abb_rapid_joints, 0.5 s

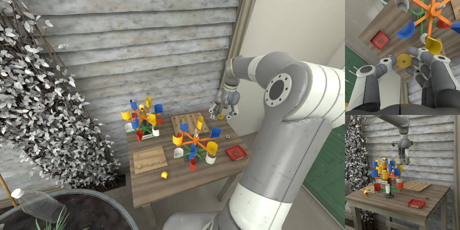R joints 33 22 24 93 -32 78 -93, 596 -141 301, 1 -1 -100, 44 90 0, 36, tips 0 -27 175, 30 23 176, 0 33 179, -30 22 176. Torso joints 787. Base. Camera 23 153 842, 74 -3 -68, -4 -100 0
MoveAbsJ [33.3,22.5,24.0,92.7,-32.3,78.5,-93.0], vmax, fine, tool0;
g_MoveTo 36.5;
Set_thumb [0.0,-27.2,174.7];
Set_index [30.3,22.5,176.1];
Set_middle [0.0,32.6,178.6];
Set_ring [-30.3,21.7,176.4];
Set_torso [786.5];
Set_base [0.0,0.0,0.0];

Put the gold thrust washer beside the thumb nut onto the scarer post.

MoveAbsJ [27.8,11.0,27.6,107.7,-26.0,73.8,-80.6], vmax, fine, tool0;
g_MoveTo 21.9;
Set_thumb [0.0,-19.1,172.4];
Set_index [30.3,22.8,176.0];
Set_middle [0.0,20.6,176.2];
Set_ring [-30.3,21.5,176.4];
